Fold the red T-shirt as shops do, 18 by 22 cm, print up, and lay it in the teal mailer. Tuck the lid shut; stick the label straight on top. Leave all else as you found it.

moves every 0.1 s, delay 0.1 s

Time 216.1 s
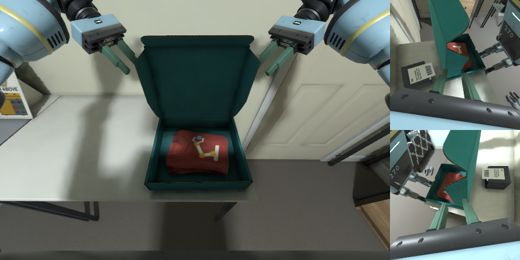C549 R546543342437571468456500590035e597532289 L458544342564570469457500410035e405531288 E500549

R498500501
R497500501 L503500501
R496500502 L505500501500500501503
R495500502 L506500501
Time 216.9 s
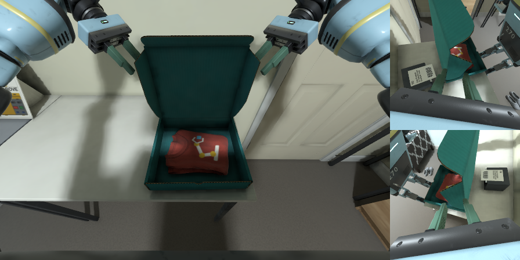C549 R543543343437571468456500590038e593531290 L462544343564571469457499410038e408530289 E500549

R490499502 L511500501500500501500
R490500500 L510500501
R491500500 L509500501
R492500500e499496499 L509500500
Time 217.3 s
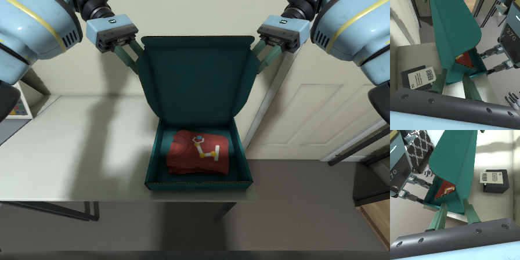C549 R539542344437570468456501590038e590531291 L466544343563571468457498410038e411530290 E500549

R492500499e500498499 L508500499
R493500498501500501500e503501499 L507500498501500499500
R494500497502499501500e504503499 L506500497502500499500e494499498
R496500496503500501500 L504500495503500499500
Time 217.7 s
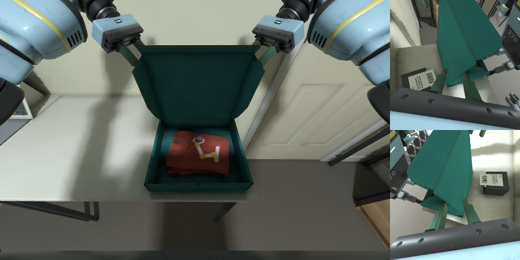C549 R535542344436570468455500589038e590530291 L469544343563571469457499410038e411530291 E500549

R495501494503500502500 L505501493503500498500
R495501491504499503500 L505501491504500497500
R495502488506499503500 L505502488506501497500
R495503485507500504500 L505503485507501496500
